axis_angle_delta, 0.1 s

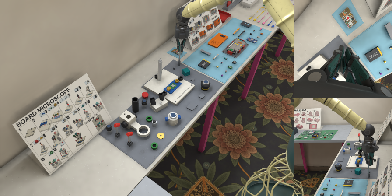R 755 -666 128, 0 1 -100, -99 -12 0, 7. Camera 677 793 1204, 13 -67 -73, -98 -20 0

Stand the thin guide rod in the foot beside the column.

position: 1.6 2.3 3.6; rotation: 0.01 0.00 1.00 6.6; gripper: 0.0
